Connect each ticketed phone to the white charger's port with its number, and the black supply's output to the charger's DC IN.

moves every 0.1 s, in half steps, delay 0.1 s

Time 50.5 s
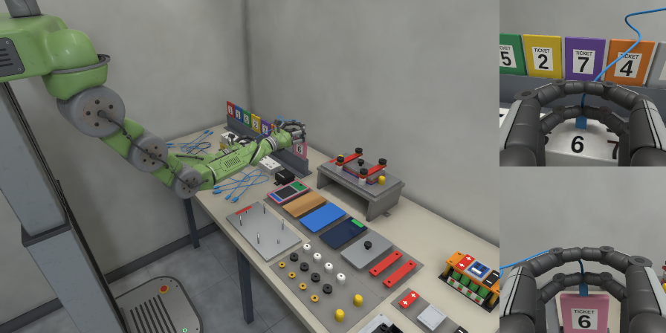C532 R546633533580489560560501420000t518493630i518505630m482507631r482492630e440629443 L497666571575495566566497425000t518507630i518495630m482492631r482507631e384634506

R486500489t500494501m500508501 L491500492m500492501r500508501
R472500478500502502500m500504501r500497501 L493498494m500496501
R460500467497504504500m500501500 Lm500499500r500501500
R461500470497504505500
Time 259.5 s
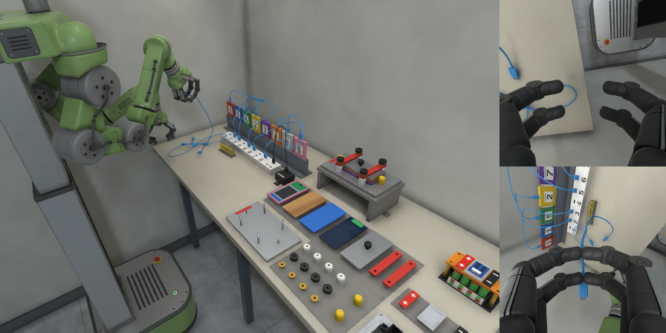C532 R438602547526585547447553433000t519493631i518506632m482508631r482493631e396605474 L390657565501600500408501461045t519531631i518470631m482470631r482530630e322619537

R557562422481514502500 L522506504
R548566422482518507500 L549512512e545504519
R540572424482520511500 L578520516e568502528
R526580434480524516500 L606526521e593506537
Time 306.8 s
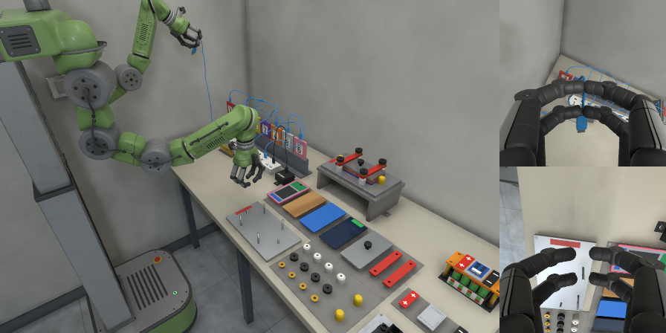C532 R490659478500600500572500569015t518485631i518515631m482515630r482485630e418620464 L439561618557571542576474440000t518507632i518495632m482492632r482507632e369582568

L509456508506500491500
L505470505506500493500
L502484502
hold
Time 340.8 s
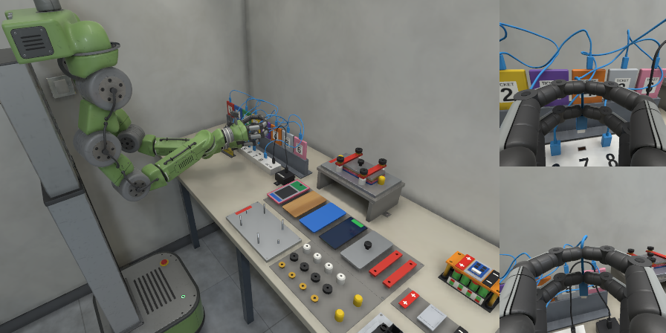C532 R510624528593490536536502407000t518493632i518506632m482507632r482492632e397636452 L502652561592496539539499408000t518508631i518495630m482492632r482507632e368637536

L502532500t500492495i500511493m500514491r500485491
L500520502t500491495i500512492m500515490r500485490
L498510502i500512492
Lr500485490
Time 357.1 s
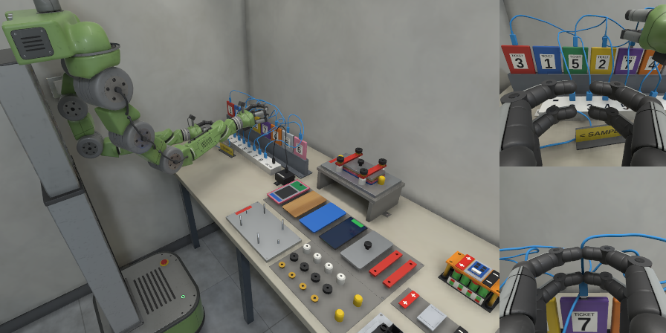C532 R511632583581488558558501419000t518493631i518506632m482507632r482492632e418633483 L453656589586508551551500414014t518515631i518485631m482485631r482515631e328638529

R495518495i500485489m500485490r500515490
R495526495497500504500
R497532495
R499532496
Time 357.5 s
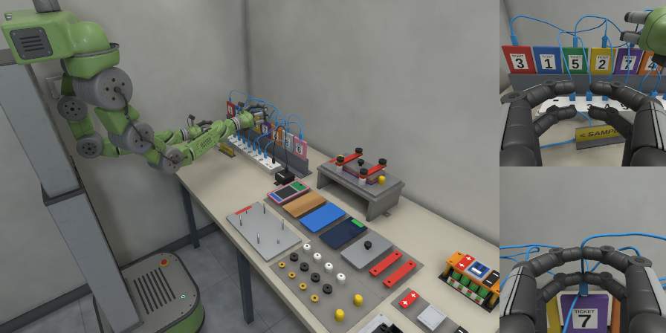C532 R511633583581489558558501419000t518493631i518506632m482507632r482492632e418633483 L452655589586508551551500414014t518515631i518485631m482485631r482515631e328638529

hold
R498522498
R498518498
R498506498
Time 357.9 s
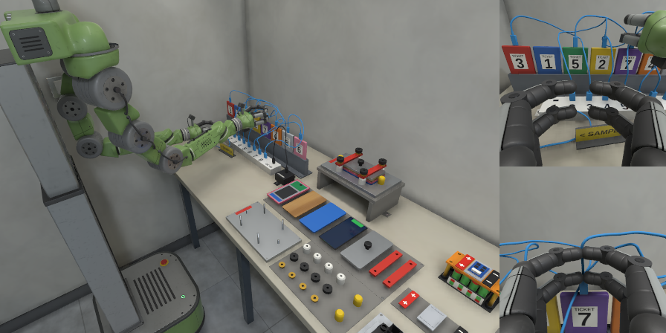C532 R511634583581489558558501419000t518493631i518506632m482507632r482492632e418633483 L452655589586508551551500414014t518515631i518485631m482485631r482515631e328638530

R500496498
R500494498
hold
hold
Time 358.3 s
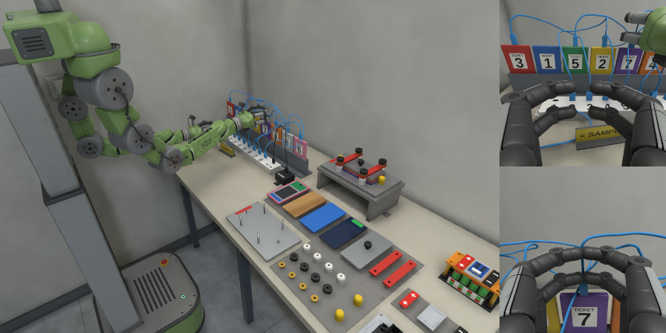C532 R511634583581491558558501419000t518493631i518506632m482507632r482492632e418633483 L453656589586508551551500414014t518515631i518485631m482485631r482515631e328639529

hold
hold
hold
hold
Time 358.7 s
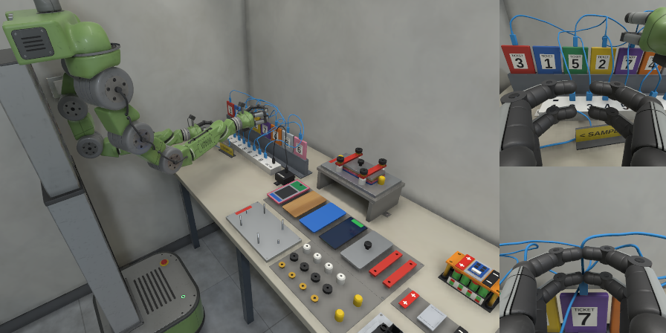C532 R511634583581491558558501419000t518493631i518506632m482507632r482492632e418633483 L453656589586508551551500414014t518515631i518485631m482485631r482515631e328638529

Ri500486490m500486491r500514491 L484490489494496507500
R498498498t500503496i500493494m500493494r500507494 L467480479487492516500e470468496
R496500497t500495498i500504497m500503497r500497497 L450470465473488523500
Rt500492499i500509498m500508498r500493498 L443468458458486524500
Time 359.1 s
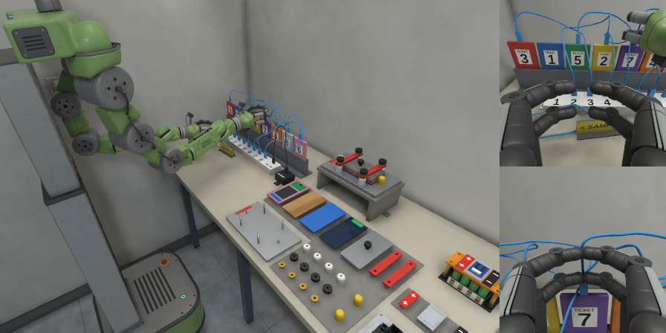C532 R511634583581491558558501419000t518493631i518506632m482507632r482492631e418633483 L448653587583517553555498416014t518515631i518485631m482485631r482515630e324635529

R493502494t500491501i500511500m500508500r500492500 L451476461442480513500
R488500489t500495501i500507501 L467484473431472496500
R474502478499500504500r500497501 L482494486424464483500
R460502465496502507500 L491500492421458476500
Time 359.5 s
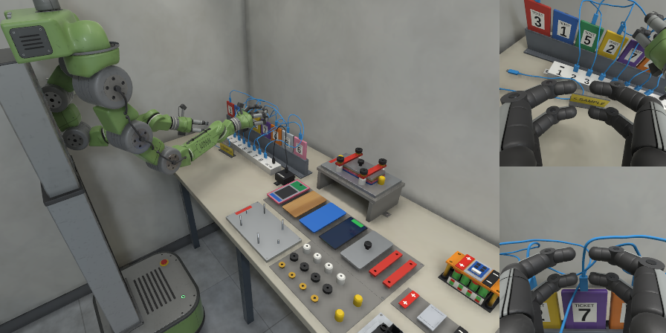C532 R509634582581491558558501419015t518484631i518515631m482515631r482485630e417633482 L439650580573544552567468433014t518515631i518485631m482485631r482515630e318628530

R443506448491504516500e457516442 L493500494422452474500
R436506434486506528500 L491500494426450475500
R434512423485506544500 L491500494427446475500
R436518422488508559500 L493502494429444476500
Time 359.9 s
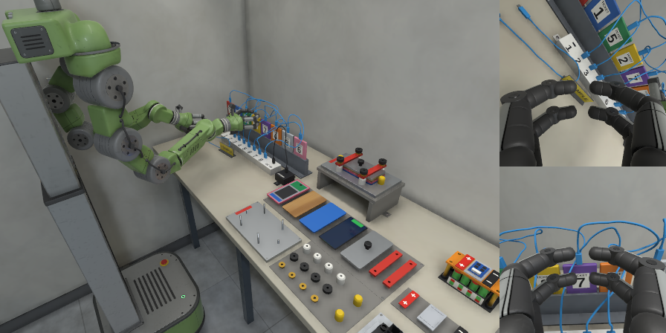C532 R498636571583507555555504417015t518484631i518515631m482515631r482485631e409635471 L437651579566559547571432485014t518515631i518485631m482485631r482515630e322629530

R444522425498514571500 L495502495429440478500
R453522431507520579500 L495502495431436480500
R460522435512528580500 L493502496434434483500
R462522433511534578500 L493504496436432483500
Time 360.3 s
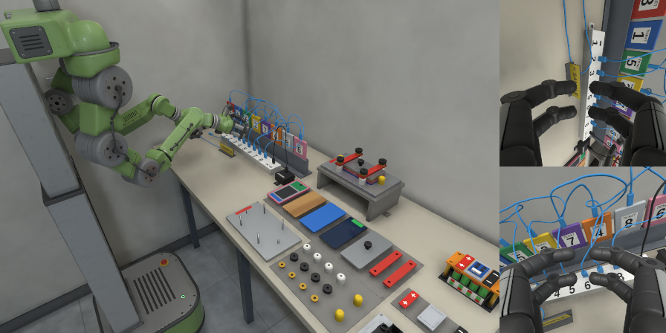C532 R487642556574547548539528412015t518484631i518515631m482515631r482485631e403631462 L436652578557571541552430549014t518515631i518485631m482485631r482515630e329630531

R463524431509540575500 L493502494438428483500
R464522434506544573500 L493502494440426486500
R464524434500550571500 L493502494444424487500
R464524434496554569500 L493502494445422489500
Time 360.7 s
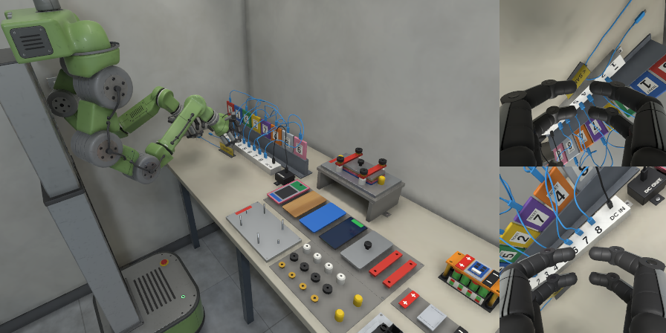C532 R479647542553578534495543410015t518484631i518515631m482515631r482485631e404627462 L434653577547582533508459591014t518515631i518485631m482485631r482515630e336630533

R467524432493558566500 L493504494449420492500
R467524432487560563500 L493504496450418494500
R468522436482560558500 L493504496454416495500
R469522441480558551500 L493502494456416497500
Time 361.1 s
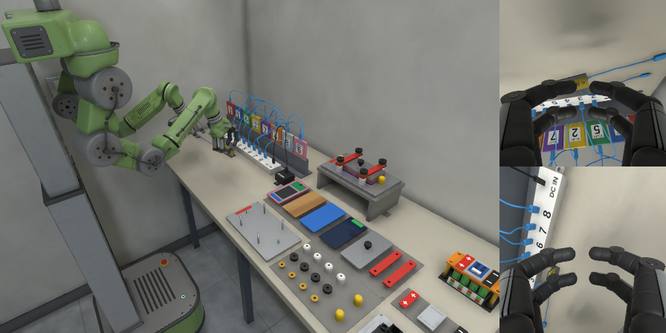C532 R470653529523596515445525420015t518484631i518515631m482515631r482485631e408622465 L433654576535590525453493588014t518515631i518485631m482485631r482515630e344630536

R477518453482546539500 L493502494460414498500
R484512466485532525500 L493502494463412501500
R492506480491518513500e507478504 L491504494465410503500e523498509
R498502491 L491504494468410506500
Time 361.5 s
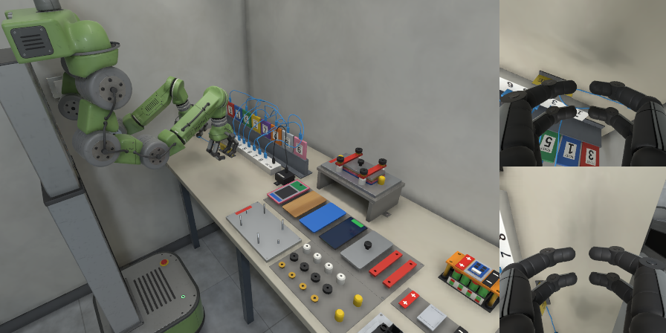C532 R465656520501600501422501438015t518484631i518515631m482515631r482485631e412617468 L431655575522596517411513543014t518515631i518485631m482485631r482515630e352629539

L493504496472410509500
L495502497474410509500
L495504495477412512500
L493504494481418513500
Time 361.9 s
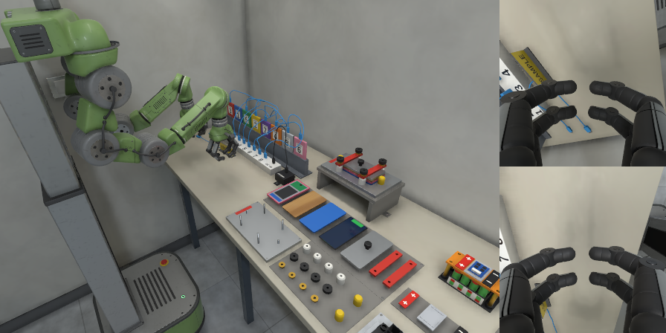C532 R465656520500600501421500439015t518484631i518515631m482515631r482485631e413615467 L430656574509599507403510478014t518515631i518485631m482485631r482515630e359627542

L495502497488436510500
L494500499493456507500
L496500497497478505500
hold
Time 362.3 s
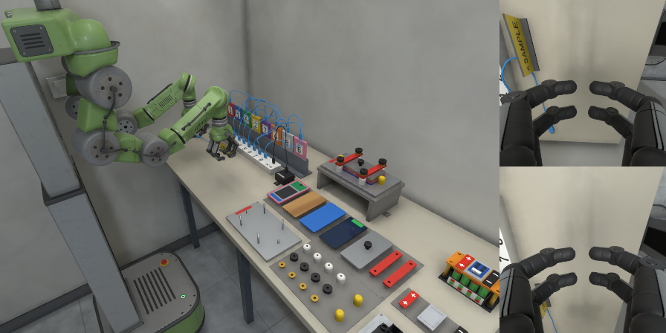C532 R465656520500600500421500439015t518484631i518515631m482515631r482485631e413615467 L429657573501600500420501440014t518515631i518485631m482485631r482515630e362623544

L498498498500500500500
hold
hold
hold
R498500500
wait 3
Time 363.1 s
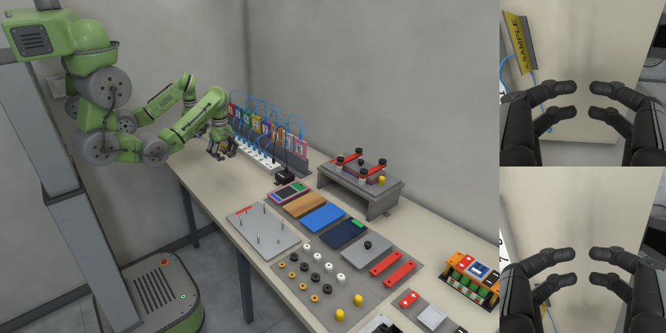C532 R465657520500600500421500439015t518484631i518515631m482515631r482485631e413615467 L429657573500600500421500439014t518515631i518485631m482485631r482515630e363622544

B500503500
B501514500
B502529500
R493498505498500500500 B503541500
R489498512 B503545501
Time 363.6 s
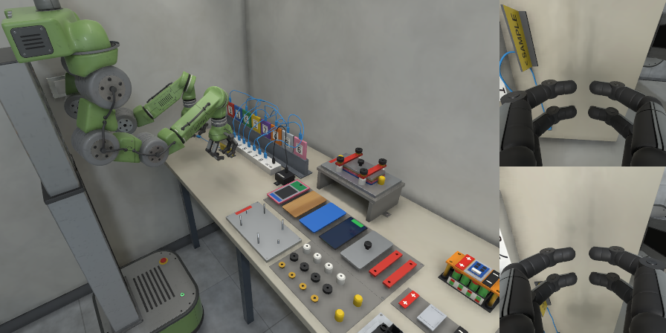C532 R464657523500600501421501439015t518484631i518515631m482515631r482485631e410615472 L427656576500600501420500439014t518515631i518485631m482485631r482515630e360622549

L492502509 B502539501
B501525500
hold
hold
